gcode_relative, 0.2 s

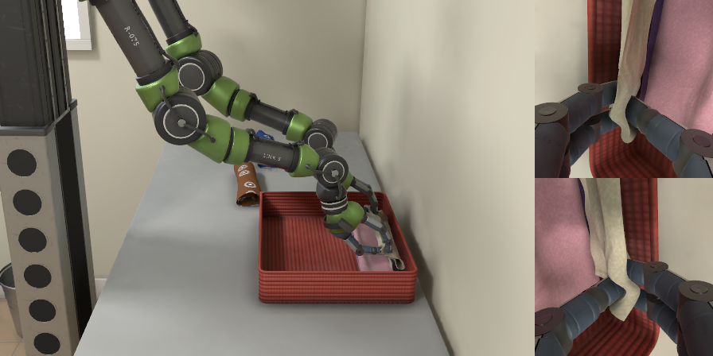R 671 -113 882, 79 -1 -62, 62 -1 79, 0, tips 0 -7 146, 12 5 147, -12 7 147. L 670 97 881, 79 -1 -62, -62 1 -79, 0, tips 0 5 145, 12 -7 148, -12 -7 147. Base. Camera 415 -1462 1587, 0 93 -37, 100 1 0

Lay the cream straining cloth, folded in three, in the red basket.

T1 G91 G1 X-4.9 Y0.3 Z-5.5 A0.0 B0.4 C0.0 S0.2
T2 G91 G1 X-4.1 Y0.1 Z-6.0 A0.0 B0.5 C0.0 S0.0
